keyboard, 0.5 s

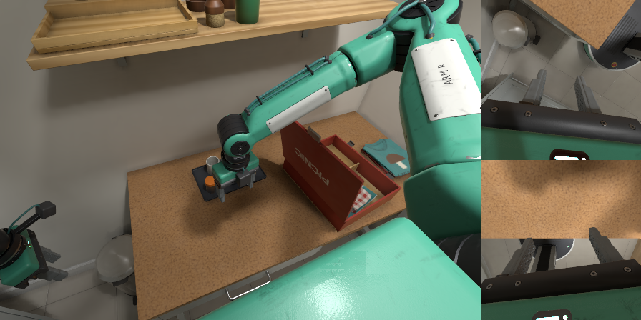R -10 533 361, 0 100 0, 85 0 53, 83. L -421 549 160, 9 99 8, 70 -1 -72, 44. Base. Head -24 48. Camera 821, 0 75 67, 100 0 0

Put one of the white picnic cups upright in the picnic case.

R> s1 L> s1 B 14 -2 5.6
